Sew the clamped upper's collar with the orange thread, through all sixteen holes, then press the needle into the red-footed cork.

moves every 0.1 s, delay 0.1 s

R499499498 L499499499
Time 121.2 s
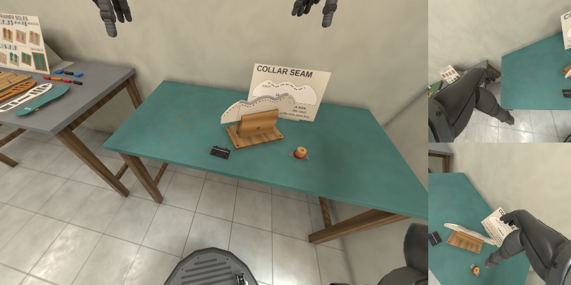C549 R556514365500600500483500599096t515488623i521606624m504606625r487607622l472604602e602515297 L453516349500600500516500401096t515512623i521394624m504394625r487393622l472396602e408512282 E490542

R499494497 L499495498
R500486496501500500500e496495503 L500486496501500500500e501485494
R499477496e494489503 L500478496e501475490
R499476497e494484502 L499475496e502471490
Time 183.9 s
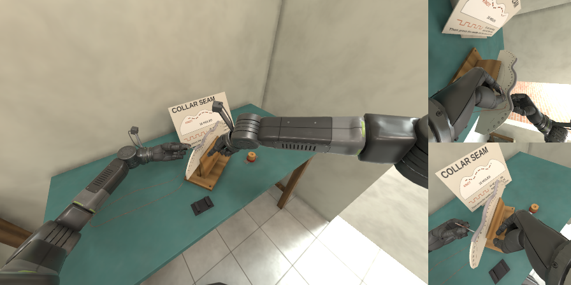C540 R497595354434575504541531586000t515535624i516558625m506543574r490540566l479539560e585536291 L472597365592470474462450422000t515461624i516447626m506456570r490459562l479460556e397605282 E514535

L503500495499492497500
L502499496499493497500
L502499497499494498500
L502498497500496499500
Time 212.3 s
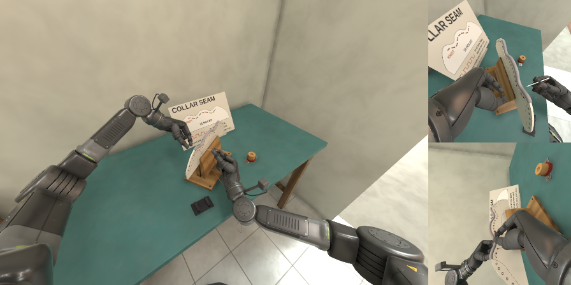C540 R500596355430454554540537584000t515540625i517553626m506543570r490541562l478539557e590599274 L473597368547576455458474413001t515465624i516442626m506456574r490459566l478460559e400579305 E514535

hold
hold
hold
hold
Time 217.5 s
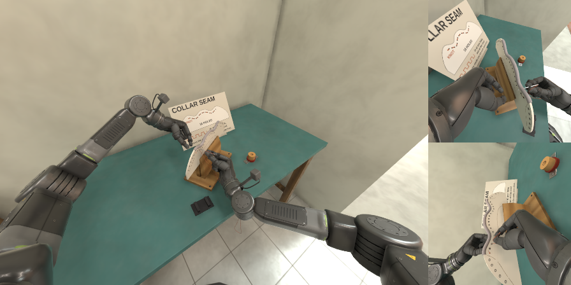C540 R494599357420468551539537584000t515540625i517553626m506543570r490541562l478539557e589594279 L473597368546576455458474413001t515465624i516442626m506456574r490459566l478460559e400579305 E514535

R492498503 L516497492506503511500
R493498503 L516498492506504511500
R493498502 L514497492505503510500
R495499502 L512498493504502508500
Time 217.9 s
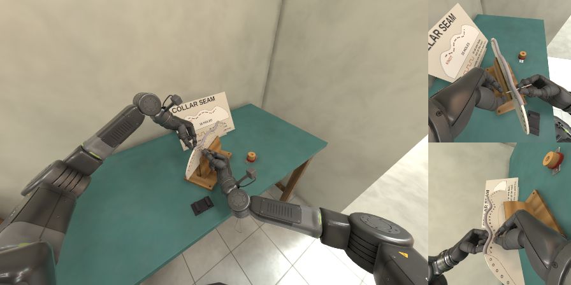C540 R491599358420468551539537584000t515540625i517553626m506543570r490541562l478539557e586594280 L478597365533585459458474413001t515465624i516442626m506456574r490459566l478460559e403577308 E514535

R496499501 L508498495503502506500
R497499500 L506499496502502504500
hold
L502498498500500501500
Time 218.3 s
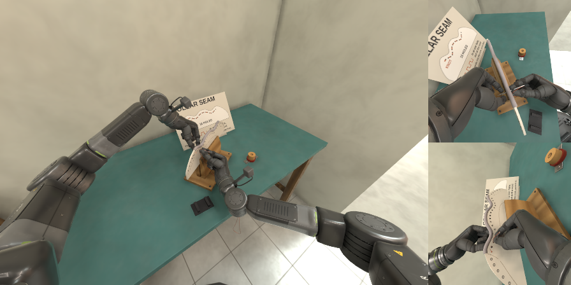C540 R489599359420468551539537584000t515540625i517553626m506543570r490541562l478539557e584594281 L481597364525589462458474413001t515465624i516442626m506456574r490459566l478460559e405576310 E514535

hold
hold
hold
hold
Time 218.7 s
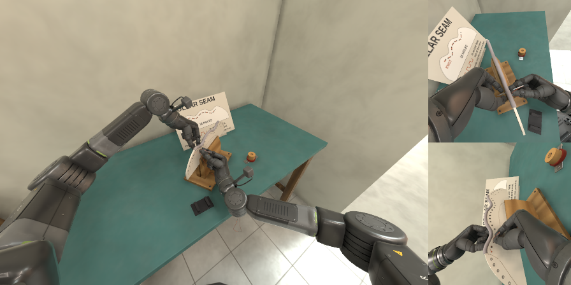C540 R489599359420468551539537584000t515540625i517553626m506543570r490541562l478539557e584594281 L481597364525589462458474413001t515465624i516442626m506456574r490459566l478460559e406576310 E514535

hold
L501499499
L502499498
hold
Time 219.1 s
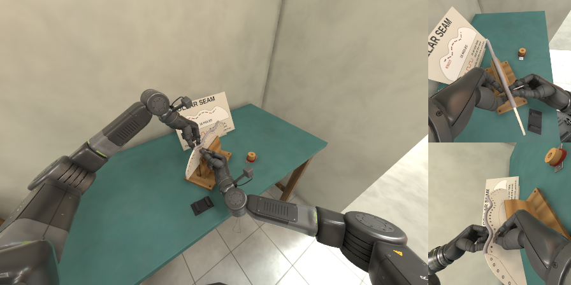C540 R489599359420468551539537584000t515540625i517553626m506543570r490541562l478539557e584594281 L481597364525589462458474413001t515465624i516442626m506456574r490459566l478460559e406576310 E514535

hold
hold
hold
hold
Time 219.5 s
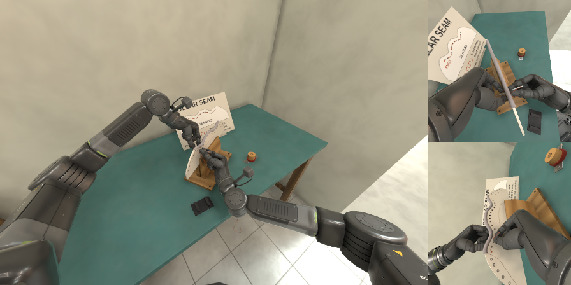C540 R489599359420468551539537584000t515540625i517553626m506543570r490541562l478539557e584594281 L481597363525589462458474413001t515465624i516442626m506456574r490459566l478460559e406576310 E514535

hold
hold
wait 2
Li500501500
Lt500496500i501505500
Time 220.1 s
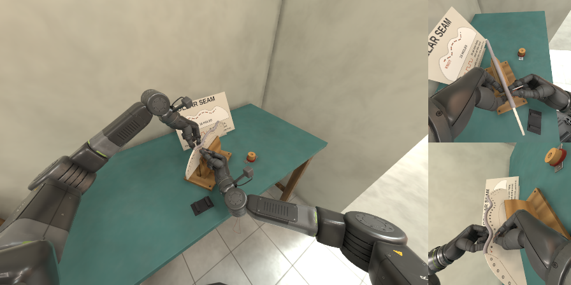C540 R489599359420468551539537584000t515540625i517553626m506543570r490541562l478539557e584594281 L481597363525589462458474413001t515465624i516442626m506456574r490459566l478460559e406576310 E514535

hold
Lt500496500i501506500
Ri500495498 Lt500496500
Ri500496499 Lt500496500i500501499
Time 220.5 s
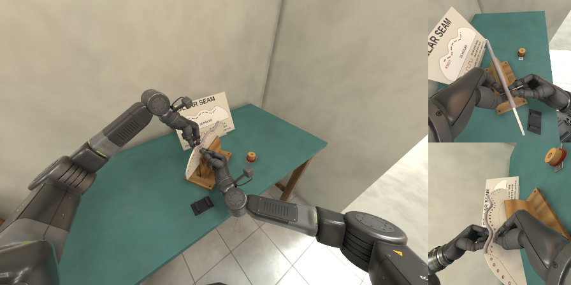C540 R489599359420468551539537584000t515540625i517553626m506543570r490541562l478539557e584594281 L481597363525589462458474413000t515461624i517446626m506456574r490459566l478460559e406576310 E514535

Rt500500499i500500499m500500502r500499502l501500501 Lt500499500i500504499
Rt500496499i500504499m500500503r500499503l500500502 Lt500498499i500505499m500500498r500500499l501500499
Rt500495499i499507500m500500504 Li501507498r500500498l501500498
Rt500496500i499506499r500500502l500500502 Lt500497499i501506498m500500497
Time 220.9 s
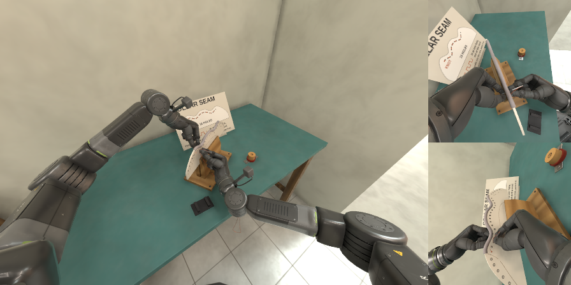C540 R489599359420468551539537584000t515539624i516554626m506543572r490540564l479539558e584594281 L481597364525589462458474413000t515460625i516446626m506456574r490459565l479461559e406576310 E514535

Lr500500498l500500498
R503499498i500503499 L498499500502500500500i500504499
R506500496i500501500e505498499 L495499501505500499500
R509502493i500499501e507499497 L492499501509500499500
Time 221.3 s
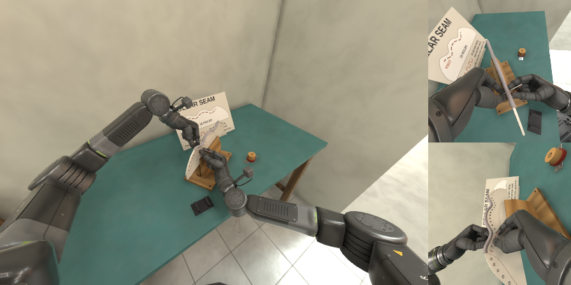C540 R489599359420468551539537584001t515535624i516559625m506543575r490540566l479539560e584594281 L481597364525589462458475413000t515461625i516447626m506456571r490459563l479460557e406576310 E514535

R509504492t500501500i500499501e508501496 L491499501512501498500
R508505492 L490500502514501498500
R507505493 L490502502514501498500
R505504495 L492502501512501499500
